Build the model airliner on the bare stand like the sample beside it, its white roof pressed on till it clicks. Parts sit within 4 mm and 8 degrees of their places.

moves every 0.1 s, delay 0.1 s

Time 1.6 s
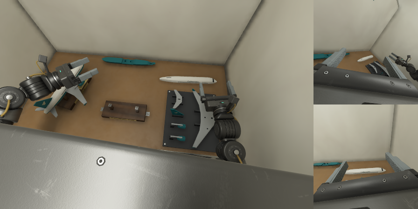C563 R563635345499507600599490502110e575640214 L432617355580507560559471424110e371616251 E509563

hold
R500499503498500500500
R499498508495500501500
R498496516491500502500
R497495525486500503500
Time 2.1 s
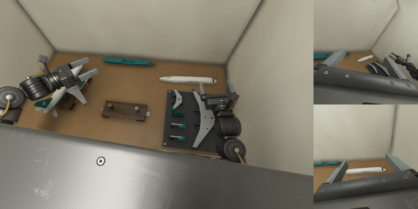C563 R563634347499512599600491502110e574640216 L432617355580507560559471424110e371616251 E509563

R496494531482500504500
R495493532480500504500
R495493531480500504500
R495492531480500504500
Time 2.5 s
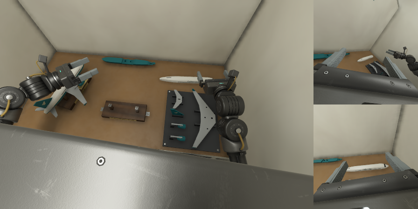C563 R561632359497536593600497504110e573641233 L432617355580507560559471424110e371616250 E509563

R495492531480501504500e486487562
R496492531480501503500
R495492531480500504500
R495492530480500504500
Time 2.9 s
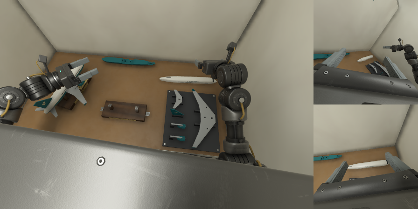C563 R559629372496560580600503503110e568636259 L432617355580507560559471424110e371616251 E509563

R493492529480500504500
R495491529480500504500
R495490529480500504500
R495490528481500504500
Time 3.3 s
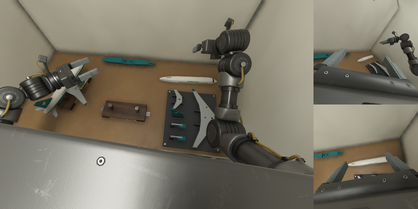C563 R557626383492578562600509501110e558623283 L432617355580507560559471424110e372616251 E509563

R496491523484501503500
R497494515489500502500
R499497507494500501500
R500498503
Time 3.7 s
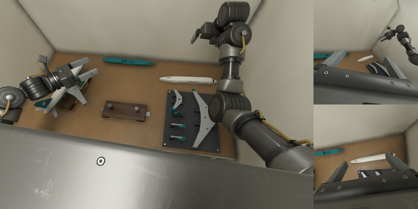C563 R555622393488590542599514499110e557607299 L432618355580507560559471424110e372616250 E509563

R501499500
hold
hold
B500500501
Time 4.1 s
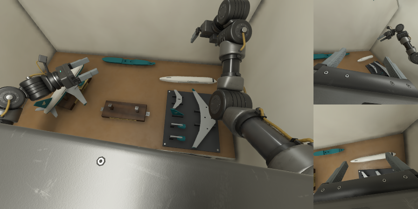C563 R555622394488590541599514498110e557605301 L432617355580507560559471424110e371616251 E509563

B502500507
B505500517
B509500530
R498501502 B513500541
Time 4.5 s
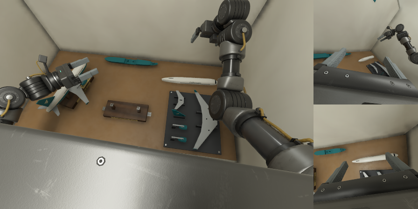C563 R555622394488590542599514498110e558605300 L432617355580507560559472424110e371616252 E509563

R497501502 L498501501 B516501551
B518501559
L498500499 B521501566
R499499499 B523501572
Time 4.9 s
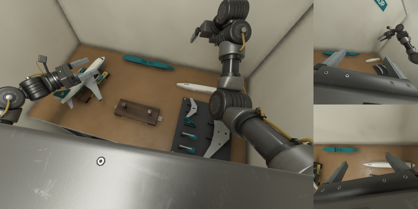C563 R555622394488590542599514498110e557605301 L432617355580507560559471424110e371616250 E509563

B524502578
R499500501 B524502580
B525502579
B525502577
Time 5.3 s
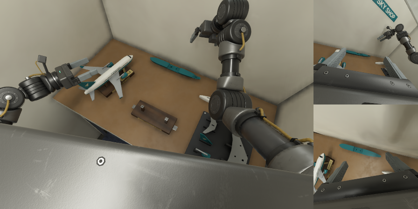C563 R554622394488590541599514498110e559605298 L432617355580507560559471424110e372616252 E509563

B524502576
B521502569
B519501563
B517501555
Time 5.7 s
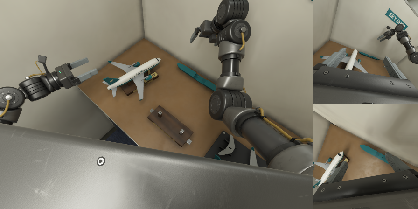C563 R554622394488590541599514498110e557605301 L432617355580507560559471424110e371616250 E509563

R501499498 B515501546
B512501537
R502500499 L502500500 B508501525
B504501514
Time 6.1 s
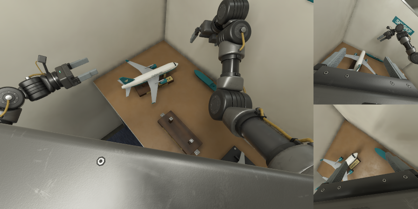C563 R555622394488590541599514498110e557605301 L432617355580507560559471424110e371616250 E509563

R503499498 L502499499
L502498499
hold
hold
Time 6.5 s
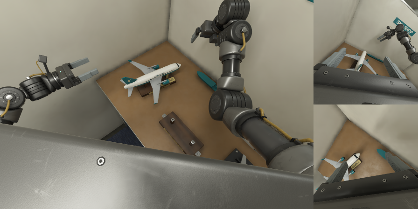C563 R555622394488590542599514498110e557605301 L432617355580507560559471424110e371616251 E509563

hold
E498500
E481499
E452497
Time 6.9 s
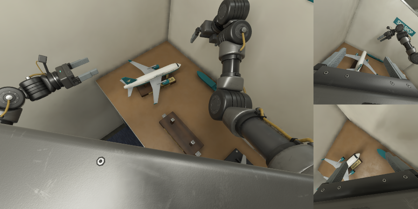C563 R554622394488590541599514499110e557605301 L432617355580507560559471425110e372616250 E509563

E419495
E397494
E391494
E406494
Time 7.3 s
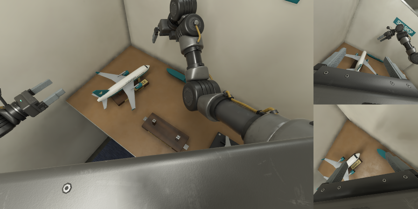C562 R499622403475590535594514531110e531606316 L396618326556507583580471448110e372616207 E490562

E438496
hold
hold
hold
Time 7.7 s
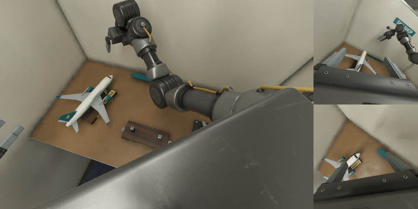C561 R453623396467590528582514555110e508606321 L374618294532507595591471471110e383617174 E475561

hold
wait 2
L503503504498501501500
L506506509495502503460
L511512516490503505460
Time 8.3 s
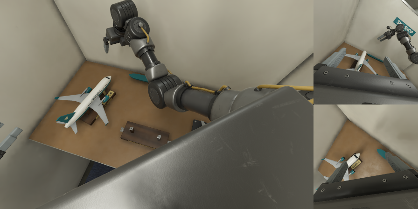C561 R452623396466590527582514556110e507606321 L374618294532508595592472472110e383617173 E474561

L515517521487504507460
L517520525485505508460
L518522526484506509500
L518522526483506509500
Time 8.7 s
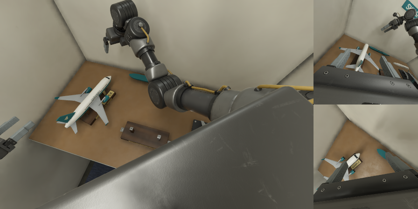C561 R452623396466590527582514556110e507606321 L380625302535526590592475471079e377614182 E474561

L518522525484506510500
L517521525484506510500
L517522525484506511500
L517522525484506511500
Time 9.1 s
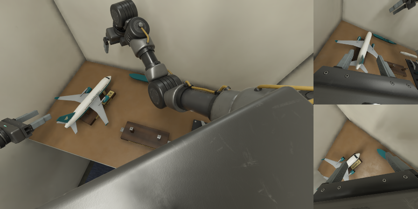C561 R452623396466590527582514556110e507606321 L387634313537550578593480468068e370611199 E474561

L516523524485505511500
L517522525486506511500
L517522524486506511500e501486555
L516522524486506512500e500479556
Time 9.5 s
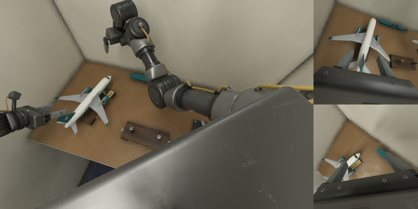C561 R452623396466590527582514556110e507606321 L394644323534571562592488464068e368609222 E474561

L515523524486505513500e502475557
L515522524486505513500e507474557
L514521522487505512500e512474555
L510516516491504509500e513482541
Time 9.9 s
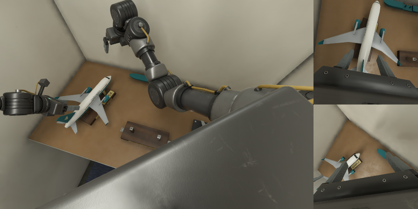C561 R452623396466590527582514556110e507606321 L400653334524587543591496458068e370599245 E474561

L507510510494503506500
L503504504497501503500
L501501501
hold
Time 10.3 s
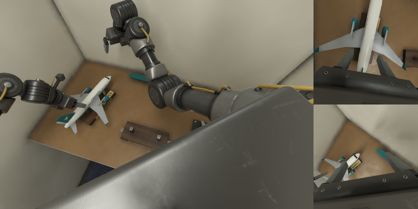C561 R452623396466590527582514556110e507606320 L403658339517593533589500454068e374594257 E474561

hold
hold
L501507500
L501515500
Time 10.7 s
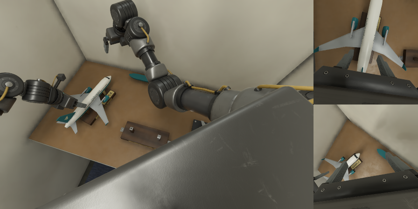C561 R452623396466590527582514556110e507606321 L403658339517593533589500455068e374594258 E474561

L501523499
L500526499
L500523500
L501516500
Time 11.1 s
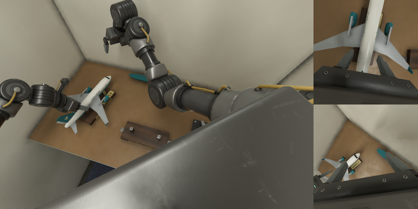C561 R452623396466590527582514556110e507606321 L403667339517593533589500455068e376598257 E474561

L501509500
hold
hold
L500499500500500500460
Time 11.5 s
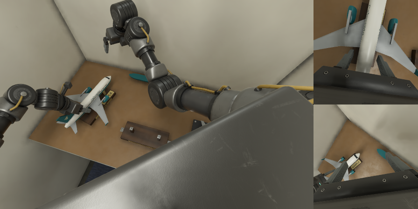C561 R452623396466590527582514556110e507606321 L403671339517593533589500454068e377600256 E474561

L500499500500500500460
L500499500500500500460
hold
L500500500500500500460
L500500500500500500460
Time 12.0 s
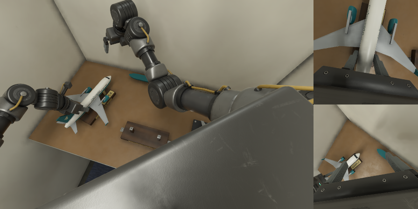C561 R452623396466590527582514556110e507606321 L403671339517593533589500454045e377600256 E474561

L500500500500500500490
L500500500500500500490
L500500500500500500490
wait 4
L499500501500502500500
L497500502500504500500
L494500503500505500500
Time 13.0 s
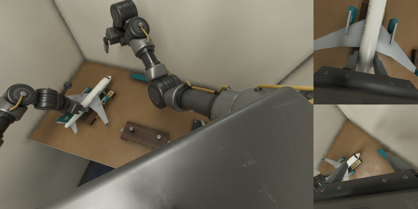C561 R452623396466590527582514556110e507606321 L403671339517593533589500454042e377599257 E474561

L493499503500506500500
L493499502500505500500
L495499502500504500500
hold
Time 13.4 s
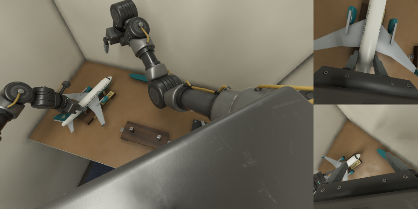C561 R452623396466590527582514556110e507606321 L401671340520593532585500447042e377597258 E474561

hold
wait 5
L501499500500501500520
hold
hold
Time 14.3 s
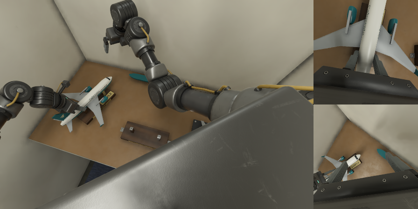C561 R452623396466590527582514556110e507606321 L400671340520593532584500446042e377597259 E474561

hold
hold
hold
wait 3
R504501497502501501460 L500492500
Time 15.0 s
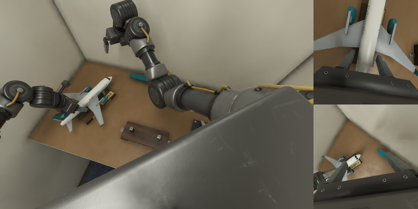C561 R452623396466590527582514556110e507606321 L400671340521593531584500445062e377597259 E474561

R507503493506503502460 L500483500
R513506488510505503460 L500472500
R518507483514507504500 L501465499
R522509480516508504500 L501461500e489479504
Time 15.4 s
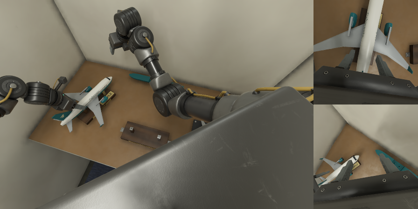C561 R456624392465586538584511552071e512613316 L400663340521593532584500445062e375594259 E474561

R523510479517508504500 L502460500500499501500e487473505
R524512479517508503500 L506458499500497501500e485467505
R523512480517507503500 L511459498501496501500e486465505
R521513484513505502500 L511465498501496501500e489469504
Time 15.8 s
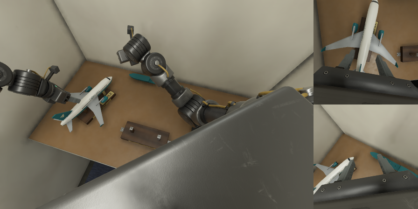C561 R464628385467574559589504545066e536627313 L401648340519593532585501447062e370584261 E474561

R517512489509503501500 L510474498501497501500e493476504
R512510491507502500500 L508480497500497500500e495481503
R511510491507502499500 L507481498500497500500e497480505
R512510491507501499500 L507481498501497501500e498481505
